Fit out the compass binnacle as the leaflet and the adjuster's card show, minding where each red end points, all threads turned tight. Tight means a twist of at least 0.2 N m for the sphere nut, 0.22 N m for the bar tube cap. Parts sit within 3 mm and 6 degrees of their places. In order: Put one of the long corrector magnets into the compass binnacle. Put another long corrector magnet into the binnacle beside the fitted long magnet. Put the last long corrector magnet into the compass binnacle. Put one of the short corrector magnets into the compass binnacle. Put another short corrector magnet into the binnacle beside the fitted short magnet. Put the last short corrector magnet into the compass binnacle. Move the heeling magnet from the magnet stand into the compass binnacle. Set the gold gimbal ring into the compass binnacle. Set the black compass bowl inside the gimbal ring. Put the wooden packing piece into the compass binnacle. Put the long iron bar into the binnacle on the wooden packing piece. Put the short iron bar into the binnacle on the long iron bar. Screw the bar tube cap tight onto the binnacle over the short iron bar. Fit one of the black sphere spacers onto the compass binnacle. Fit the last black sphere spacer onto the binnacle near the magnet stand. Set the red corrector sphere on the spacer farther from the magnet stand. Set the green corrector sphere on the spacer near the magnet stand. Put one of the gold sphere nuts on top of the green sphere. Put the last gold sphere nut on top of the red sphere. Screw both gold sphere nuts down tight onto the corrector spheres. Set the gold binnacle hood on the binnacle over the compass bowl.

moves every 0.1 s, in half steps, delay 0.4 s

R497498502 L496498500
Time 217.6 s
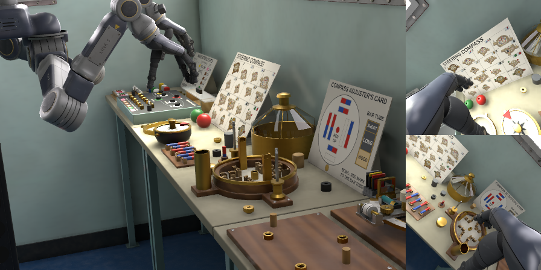C516 R475573649500600500588500548096t515488623i521606624m504606625r487607622l472604602e409581618 L475573779500600500412500452096t515512623i521394624m504394625r487393622l472396602e401576748

hold
Li501500500r500511501l500502501
Li502500500m501500500r500542494l502524507
Lm502500500r502564467l506554496
Li502500500r503552448l507562468
Lr502525453l504539454
Lr501504475
Ll500500485
Lr500499497l501500497
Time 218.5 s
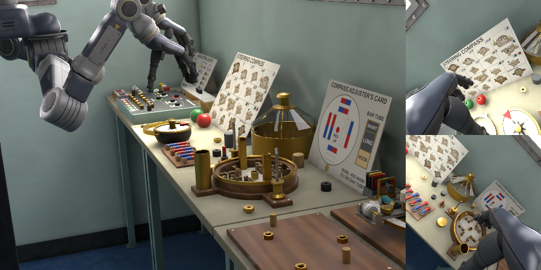C516 R475573649500600500588500548096t515488623i521606624m504606625r487607622l472604602e409581618 L475573779500600500412500452096t515512623i523395624m505394625r488436615l474421609e401576748

Ll501500498
Ri501500500r500489501l500498501 Ll501500498
Ri502500500m501500500r500458494l502476507
Rm502500500r502436467l506446496 Ll500500498
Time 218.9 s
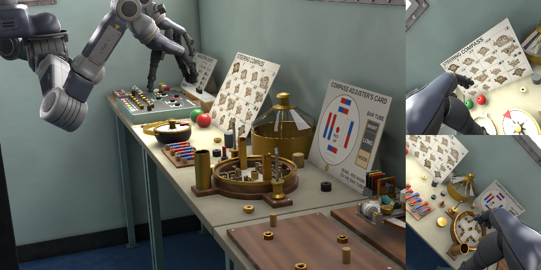C516 R475573649500600500588500548096t515488623i521606624m504606625r487607622l472604602e409581618 L475573779500600500412500452096t515512623i524395624m506394625r490460568l478461564e401576748

Rm502500500r503448447l507438468
Ri501500500r502475456l504461454
Rl502488462
hold
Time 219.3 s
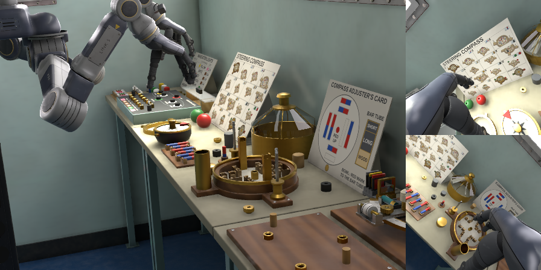C516 R475573649500600500588500548096t515488623i522605624m504606625r487579621l473590608e409581618 L475573779500600500412500452096t515512623i524395624m506394625r490460566l479461561e401576748

Rr500501495l501500494
Rr500500498l500500498 L498498504
Rr500500498 L499494510500498496500
Rr500500498 L501488521500496493500e507504519
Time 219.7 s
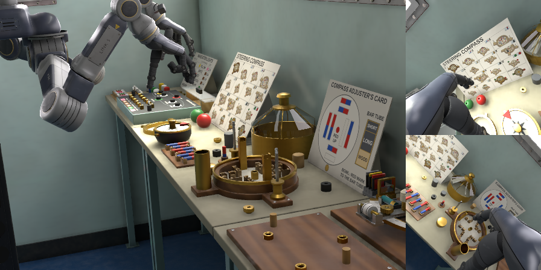C516 R475573649500600500588500548096t515488623i524605624m506606625r490539571l478539563e409581618 L475573779500600500412500452096t515512623i524395624m506394625r490459566l478461560e401576748

Rr500500498 L502480534500494488500e509510532
L500472547500492484500e510512541
Rr500501499 L500466556502492480500e511514549
L499460561503492477500e511516561
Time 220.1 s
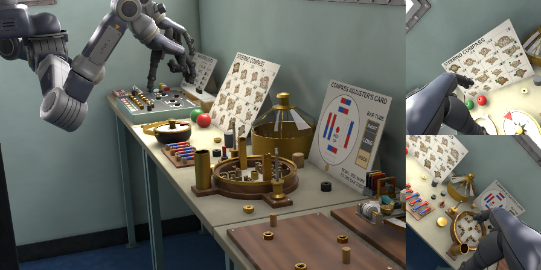C516 R475574649500600500588500548096t515488623i524605624m506606625r490539568l479539560e409581618 L475572780502600500413502451096t515512623i524395624m506394625r490459566l478461560e401576748

L494454564504492475500e508518572
R497498499 L491452563505492474500e504520581
L487456561505494474500e498524587
L483460554508498474500e489526592
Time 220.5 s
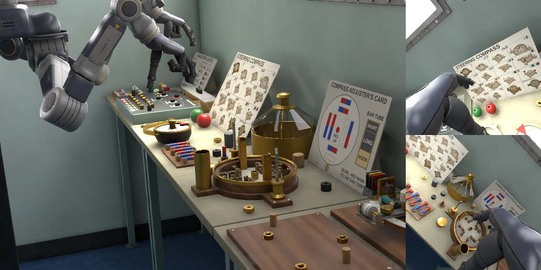C516 R475573649500600500588500548096t515488623i524605624m506606625r490540566l478539560e409581618 L477567789512599501416511447096t515512623i524395624m506394625r490459566l478461560e403579757

L476468547510502478500e483524596
L471486545510502485500e473524600
L466506545509502495500e466522599
L464524545508502502500e458520597
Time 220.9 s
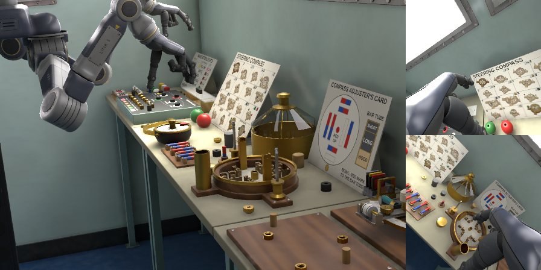C516 R475574649500600500588500548096t515488623i524605624m506606625r490540566l478539560e409581618 L476556804533594507424531443096t515512623i524395624m506394625r490459566l478461560e404583774

L459540541507502508500e448520593
L456552535504504511500e442518586
L453562530502504515500e435518578
L450570525499504517500e431516571
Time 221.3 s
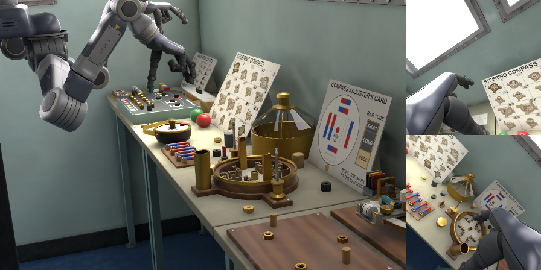C516 R475574649500600500588500548096t515488623i524605624m506606625r490540566l478539560e409581618 L470554814541590514426542447096t515512623i524395624m506394625r490459566l478461560e398589796

L445576521496504521500e429514561
L442580516494504522500e428514552
L441580510492504521500e430512543
L440576505490504522500e434512534
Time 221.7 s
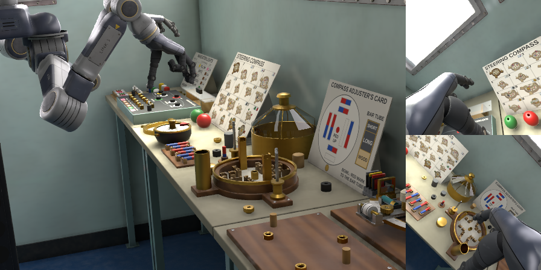C516 R475573649500600500588500548096t515488623i524605624m506606625r490540566l478539560e409581618 L461567822533593516421537450096t515512623i524395624m506394625r490459566l478461560e385593816

L444568503489502521500e442508527
L448562498490502518500e448508522
L451552496490502515500e454506516
L457542495492500514500e462504511
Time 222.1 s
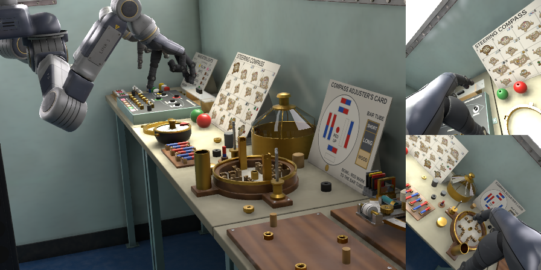C516 R475574649500600500588500548096t515488623i524605624m506606625r490540566l478539560e409582618 L450583824520597512416523451096t515512623i524395624m506394625r490459566l478461560e369597828

L466532494493500511500e474502506
L477522497493502509500e481502504
L487510498e490500503
hold
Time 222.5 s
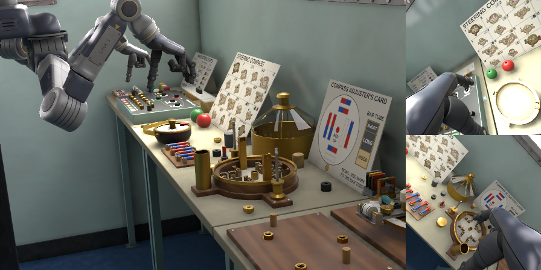C516 R475573649500600500588500548096t515488623i524605624m506606625r490540566l478539560e409581618 L437598824505600504413506452096t515512623i524395624m506394625r490459566l478461560e357599832

hold
L497500502
L497500502
hold
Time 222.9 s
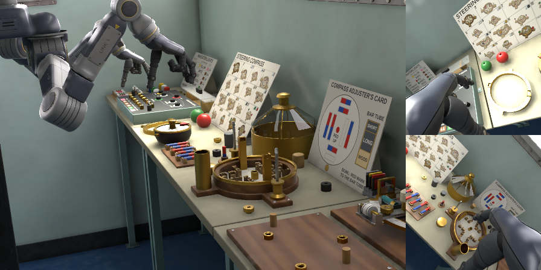C516 R475574649500600500588500548096t515488623i524605624m506606625r490540566l478539560e409581618 L432603823500600500412500452096t515512623i524395624m506394625r490459566l478461560e352600833

B501495499
B503488496
B504479494
B506472492
B508464490
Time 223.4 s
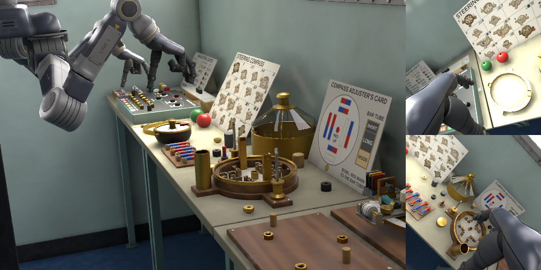C516 R475573649500600500588500548096t515488623i524605624m506606625r490540566l478539560e409581618 L432603823500600500412500452096t515512623i524395624m506394625r490459566l478461560e352600833

B509458488
B510452487
L498498497 B511447485
B511443483
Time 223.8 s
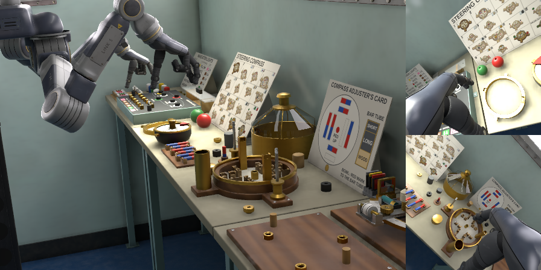C516 R479573641500600500588500547096t515488623i524605624m506606625r490540566l478539560e412581610 L439603816500600500411500453096t515512623i524395624m506394625r490459566l478461560e359600827

B512440483
B512437482
B513436482
B513436482
